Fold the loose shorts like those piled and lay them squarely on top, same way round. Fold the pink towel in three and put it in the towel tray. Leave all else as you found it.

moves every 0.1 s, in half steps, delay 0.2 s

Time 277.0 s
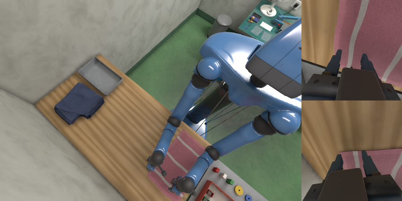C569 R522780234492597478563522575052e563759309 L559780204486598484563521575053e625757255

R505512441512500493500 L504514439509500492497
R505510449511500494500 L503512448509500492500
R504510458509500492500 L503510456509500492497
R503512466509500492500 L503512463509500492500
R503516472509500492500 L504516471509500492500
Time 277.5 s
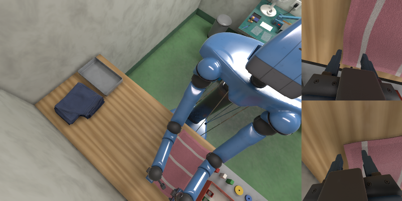C569 R523784219499599489564509577052e559745295 L560784188494600494564509576053e621746243

R503518479509500492500 L503516479509498492500
R504516489509500492500 L501516489509498492500
R502516496506500495500 L502516496506500495500
R500518500503500497500 L501518502
R500520503 L501520502502500499500
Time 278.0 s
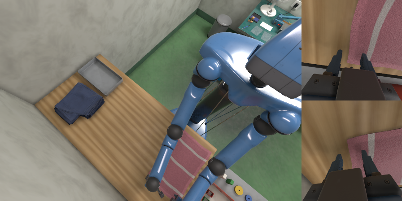C569 R524788212507600498564497577052e555727285 L560789181502600503563496577050e617732234

R498520501502500499500 L500520500
R500514500 L500512500
R500502500
hold
hold
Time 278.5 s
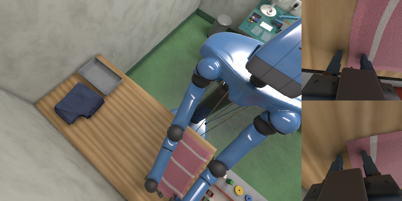C569 R524793212509600501564494577052e553717282 L561793181504600505563494577050e616729233

hold
hold
hold
L500498497
hold
hold
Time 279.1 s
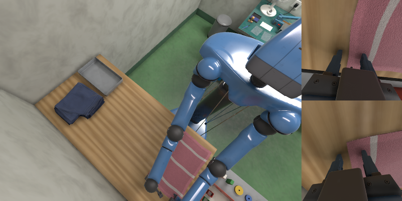C569 R524793212509600501564494577052e553718282 L561793181504600505563494577050e616729233

hold
R500508500 L500508500
R501514502e495470491 L501516502
R501510502e496480495
R501506502500500500494 L501504502500500500495
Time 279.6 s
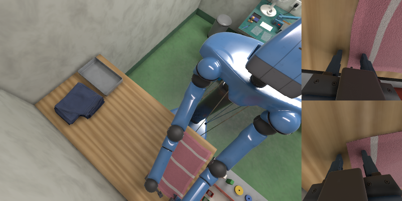C569 R524794212509600501564494577052e553717282 L561795180504600505563494577050e616728233

R501506502 L501504502
R503506503502500499488e502518506 L503504503502500499490
R505506506e502528506 L504504505
R506506508502498496483e504524507 L504504505502500499493
R506506508 L505504506503500497500
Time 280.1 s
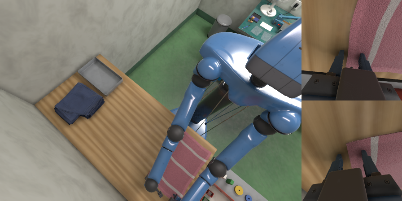C569 R524795212509600500564494577052e553715281 L561795181504600505563493577040e616729233

R508506509505500496477 L504504505503500497494
R508506509 L505504506
R508506506503500497492 L505504506502500499494
R506506508505500496500e499478496 L505504506503500497500
R506506508505500496496e496464493 L504504505505500496495
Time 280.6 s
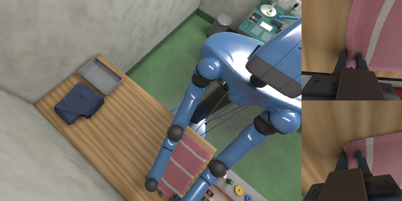C569 R525795213510599502563492577029e553718282 L562795182505600507563491577028e616729233

R506506508e497490497 L504504505
R505506506503500497494e504516507 L504504505502500499495
R506506508e506538511 L505502506
R505504506500500497497e507548515 L505502506502500499496
R505504506 L505504506
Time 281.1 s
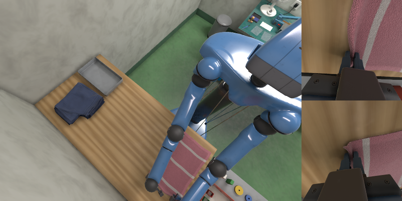C569 R526795215512599505563489577012e553715281 L563795183507599509563488577012e616728233

R505506506500500500500 L504504505
L503502503
hold
hold
R501504502502500499495 L501502502500500500495
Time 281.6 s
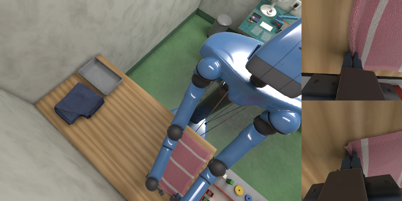C569 R527795216513599505563489577008e555725284 L564795184508599510563488577007e617731234

hold
hold
hold
hold
hold
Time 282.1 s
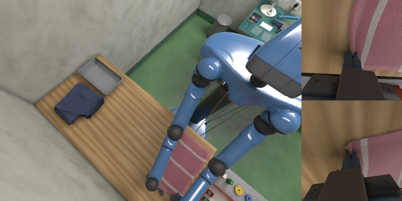C569 R527795216513599505563488577005e554723284 L564795185508599510563488576004e617732234

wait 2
R501502502498500501500
R501500502 L500498500498500501500
R501494502497500503500 L501492502495500504500
R503488500494500505500 L504486502494500505500
R504484502492500506500 L505480503492500506500
R505478506492500506500 L506476508492500506500
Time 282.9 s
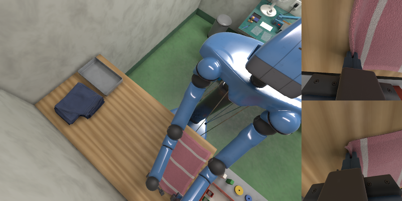C569 R527794216511599503563491577005e555728285 L564794185506600508563490577004e618735235

R506476508492500506500 L509474511491500505500
R506474508491500508500 L509474511489500506500
R508472509488500510500 L510472512488500510500
R512470511486500512500 L512470514486500512500
R516468516485500513500 L515468518485500513500
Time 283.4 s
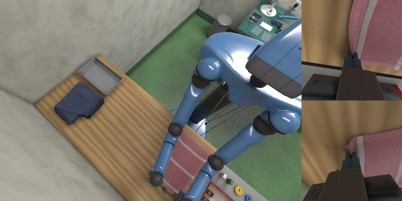C569 R529787217504600494564502577005e559740291 L566787187499600499564501577004e622745241

R518466522483500514500 L517468520483500514500
R519470523483500514500 L518470522483500514500
R519474523485500513500 L519472523485500513500
R520478525486500512500 L520478525486500512500
R522482526489500509500 L520482525488500510500
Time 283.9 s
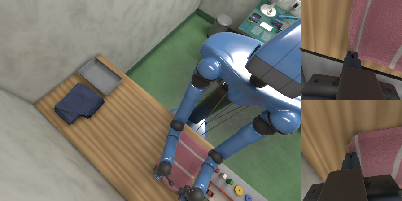C569 R533779222492598479562521575005e566754300 L571779192487598484562521575004e630757249

R523484528489500509500 L523484525489500509500
R523486528489500509500 L525486526489500509500
R524488529489500509500 L524488529489500509500
R524488529489500509500 L523488530489500509500
R523492528489500509500 L524490529489500509500
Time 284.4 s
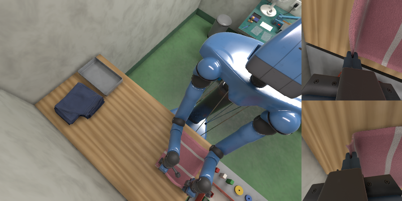C569 R540774230483593469560535572005e572763310 L577774199478594473560535572004e637765257

R523496528491500508500 L523494528491500508500
R523500528494500505500 L523500528494500505500
R523502528495500504500 L522504526495500504500
R525508526 L523508528497500503500
R523512528497500503500 L523510528497500503500
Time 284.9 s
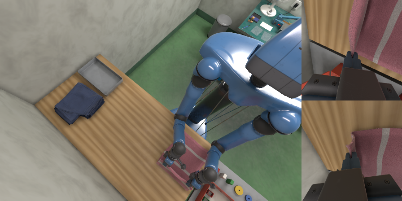C569 R545773237478589461557544569005e578770319 L583772207472590467557544569004e645772265

R522514526 L522514526497500503500
R522516526497500503500 L522516526497500503500
R520516525 L520516525497500503500
R519518523497500503500 L519518523497500503500
R518520522 L518520522
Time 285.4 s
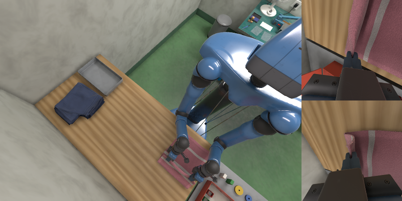C569 R552777245475588459556548568005e583774328 L590776215470588464556547568004e654776273

R518522522 L517522520
R517524520 L518524519
R516526516 L517526517
R514526514 L513526515
R513526515 L512526514
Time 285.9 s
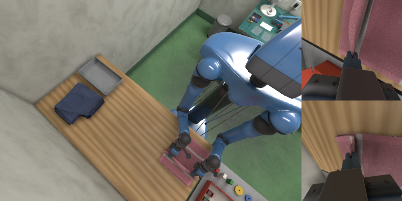C569 R557783251475587458556549567005e587778338 L594782220469588463556548568004e662779281

R510524512500500500500 L510524512
R508522509 L509522511500500500500
R505518506502500499500 L506518508
R505514506 L504514505502500499500
R503510503 L503510503
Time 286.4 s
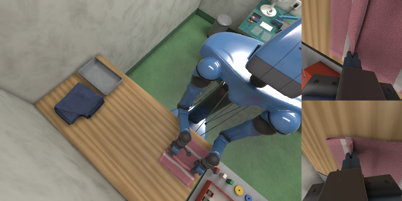C569 R560789254475587458556548567005e589779345 L597789223469588463556548568004e669780286

R501506502 L501506502
R501502502500500500500
hold
hold
hold
hold
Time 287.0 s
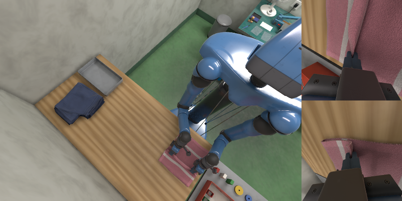C569 R561791255476588459556547568005e589779347 L598791224470588464556547568004e670780287

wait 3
R504498502503500497510 L504500505503500497510
R507498505506500495522 L506502508506500495522
R508500509509500492500 L508500509509500492500
R507498512512500490527 L509498511512500490534
R509498514512500490500 L509496511512500490500
R510498512511500491508 L510498512511500491540
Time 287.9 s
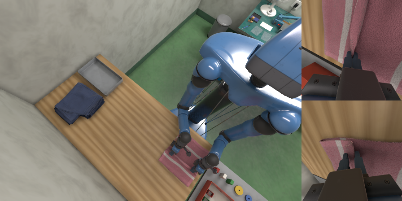C569 R562791256479590463558542570025e589779345 L599791226473591468558542570004e668780286

R509498511509500495500 L510498512508500494540
R508496509506500495500 L508496509505500496540
R505496503503500497500 L504496505503500497529
R501498502
hold
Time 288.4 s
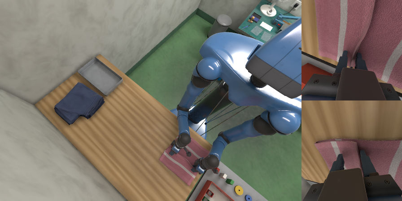C569 R564791259485595471560532573046e588778341 L601791228480595476560532573024e665779283

hold
hold
R504496505497500503503 L504498505497500503500
R509494508494500505504 L508494509494500505504
R512492511492500506500 L512492514492500506500
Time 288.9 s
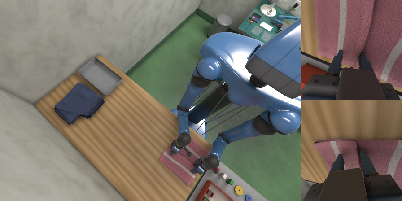C569 R564790259485595472561531573046e588778341 L601790229480595476561531573045e665779283

R513490515492500506500 L514490514492500506500
R516486516491500508500 L514486514491500508500
R517484517491500508500 L517482517491500508500
R521476522491500508500 L518474519489500509500
R521472522491500508500 L519470520489500509500
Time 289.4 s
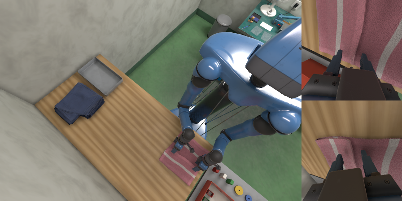C569 R568788263479591464558541570050e590779348 L605788232474592469558540571049e672780288

R514482514494500505500 L513480513
R504494505
hold
hold
hold
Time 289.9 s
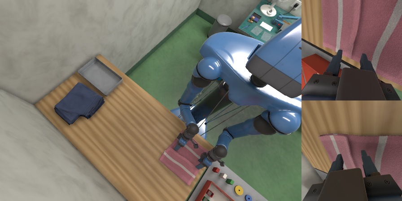C569 R571783266475588459556547568050e591780353 L608783236470588464556547568049e678780293

hold
hold
L500500503
hold
hold
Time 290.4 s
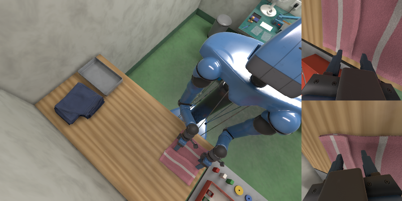C569 R571783266475588459556547568050e591780353 L608783236470588464556547568049e677780292

hold
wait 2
R500502500e501490510 Le508490506
Re502484514 Le512482508
Re502480514 Le516478510
Re502478514 Le516476510
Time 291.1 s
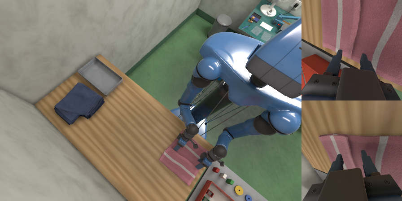C569 R571783266475588460556547568050e591779354 L608783236470588464556547568049e678779293

Re501474517 L500502500e517472512
Re501472520 Le519468513
Re502468522 Le519464513
Re502464522 Le519462513
Re502460522 Le519458513
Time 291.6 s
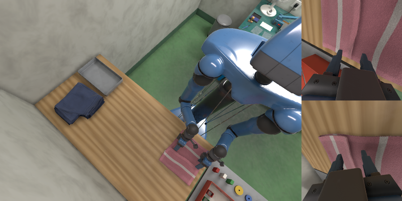C569 R571784266475588460556547568050e592773358 L608783236470588464556547568049e682772296

Re502458522 Le519456513
Re501458520 Le517454512
Re503458519 Le516456510
Re501458517 Le513456510
Re502458514 Le513456510
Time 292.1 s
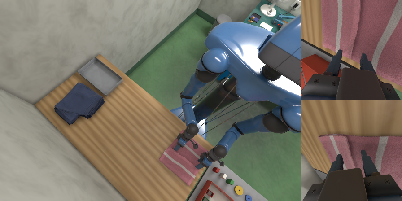C569 R571784266475588460556547568050e592762364 L608783236470589464556547568049e687761299

Re502458514 Le512456508
Re500458513 Le511456507
Re502458512 Le509456505
Re501458510 Le508456506
Re501458507 Le507456505
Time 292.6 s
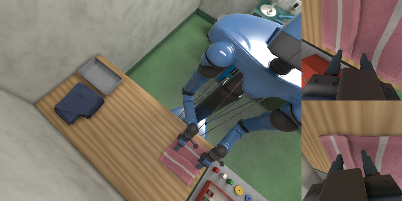C569 R571784266475588460556547568050e592750367 L608783236470588464556547568049e690748301

Re501458507 L500498500e505458503
Re501464504 Le504464502
R500498500e501470504 Le504470502
Re500476503 Le503476500
Re500480503 Le501480502
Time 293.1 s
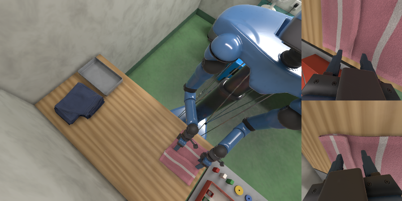C569 R571784266475588460556547568050e593739369 L608783236470588464556547568049e691737302

Re500484503 L500498500e501484502
Le501488502
R501498502
hold
hold
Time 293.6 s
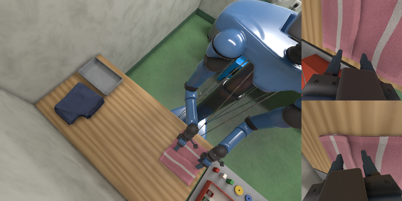C569 R571784266475588460556547568050e593734370 L608783236470588464556547568049e692732302

hold
R504498505 L504498505
R525500526506500495500 L525500526505500496500
R545502551511500491500 L547502550511500491500
R553502560514500488500 L554504559514500488500
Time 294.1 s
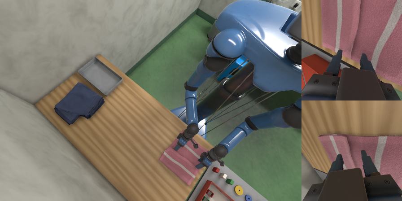C569 R572783267476588460556546568050e593733370 L609783237470589465556546568049e692732302

R551504559514500488500 L553504557514500488500
R548506551514500488500 L549506553514500488500
R543508545514500488500 L544508547514500488500
R536508540514500488500 L538510539514500488500
R534508537514500486500 L532510536515500487500
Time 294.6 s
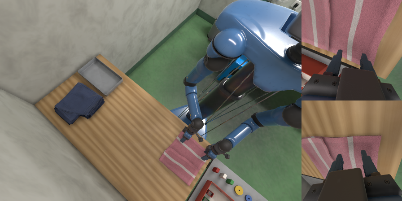C569 R586785282485595471560532573050e591732378 L623784252480595476561531573049e702728307

R528508531515500487500 L528510531515500487500
R522510526514500488500 L523510525514500488500
R515510518514500488500 L515512518514500488500
R510510512514500488500 L510512512512500490500
R507512505509500492500 L507512505509500492500
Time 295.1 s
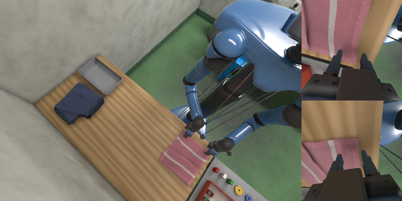C569 R594787291496599484563515576050e590732380 L631787260491599489563514576049e705727309

R501516502 L501516502
R500520500502500499500 L500520500502500499500
R500520500502500499500 L500520500502500499500
R500514500 L500512500
R500504500
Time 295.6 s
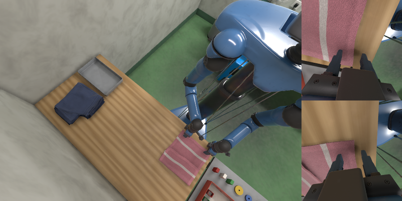C569 R595792292501600490564507577050e591732378 L632792261496600495564507577049e702728308

hold
L500500500
R500500500 L500502500
R500508500 L500508500
R500516500 L500514500
L500510500
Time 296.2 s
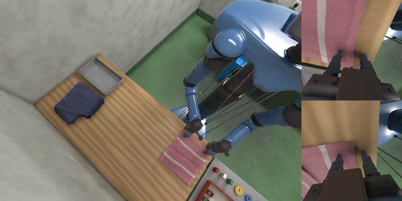C569 R595793292501600491564507577050e591732378 L632793261496600495564506577049e701728308

R500504500500500500495 L500504500500500500495
R497504497 L499502498
R496504495498500501490 L496502495498500501490
R495504494 L495502494
R494504492497500500494 L495504494498500501488
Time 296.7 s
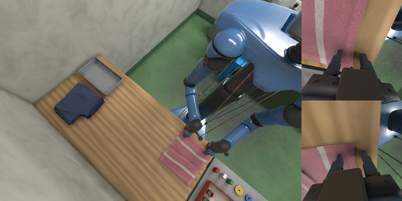C569 R595795292501600491564506577050e591732377 L632795261496600495564506577049e701728308

R492504491496500501500 L495502494498500501500
R494504492497500503493 L495502494498500501494
R494504492497500503500 L495502494498500501500
R495504494497500503495 L495502494497500503495
R494504492495500504500 L495502494
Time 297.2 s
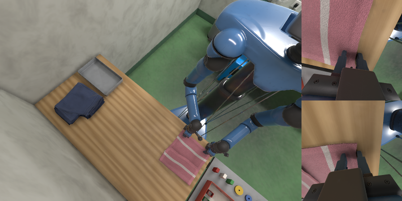C569 R594795291500599489564508577028e591732377 L631795260495600493563509577028e700729307

R495504494495498504494 L496502495497500503494
R492504491495498504500 L495502494495500504500
R494502492495500504494 L496504495497500503495
R494502492 L496502495498500501500
R496502495498500501497 L495502494498500501496
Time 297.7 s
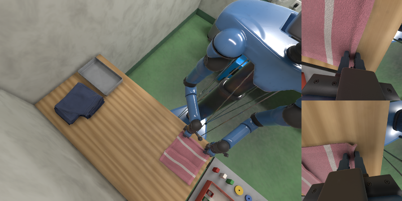C569 R593795290498599487563512577018e591732378 L630795259492599490563513576017e701728308

R495502494 L495502494
R496502495 L498502494
R497502497
hold
R499502498500500500495 L499502498499500498495
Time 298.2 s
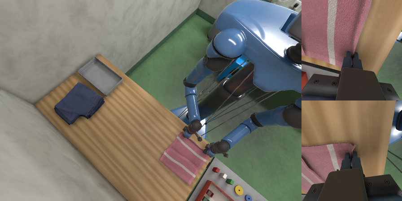C569 R591795289496599485563514576008e591732377 L629795258491599489563515576007e701729307

hold
hold
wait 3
R500500500 L500500500
R499498498 L499496498
R499492498 L499492498502500499500
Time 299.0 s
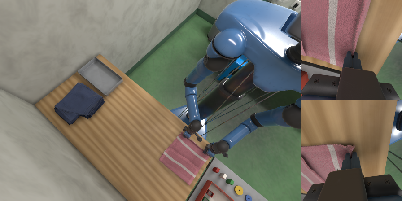C569 R591795288496599485563514576005e591732377 L629795257491599488563515576004e701729307

R496486498 L496486498
R495482497502500499500 L495480497
R492478494 L493476495502498499500
R491476492502500499500 L492476494
R490474491 L491474492502500499500
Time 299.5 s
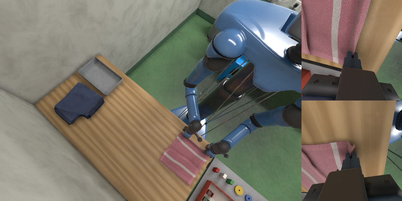C569 R590791288497599485563514576005e592733377 L628791257492599489563514576004e700729307

R488472486502500499500 L488472489
R486470483502500499500 L487470487502500499500
R483466483502500499500 L483466483
R481466480 L481466480502500499500
R478468477502500499500 L481470477
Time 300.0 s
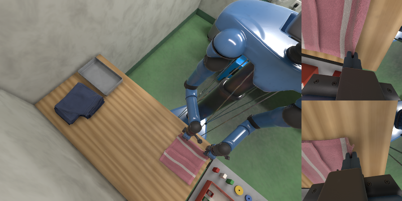C569 R587784284498599486563512577005e592733372 L624783254493599490563512577004e696731304

R478472477 L479472478502500499500
R478478477502500499500 L478476477
R477482475503500497500 L477480475503500497500
R477482475 L478484474
R476484471504500499500 L477484472503500497500
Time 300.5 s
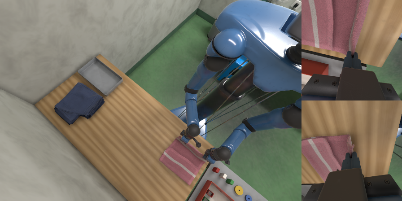C569 R581776278499599487563510577005e592734364 L619776248494599492563510577004e687733299

R474486469 L474486472503500497500
R473488471503500497500 L473488471503498497500
R474490472503500497500 L476492471503498497500
R474494472503500497500 L476494471503500497500
R476498471506500495500 L474498472505500496500
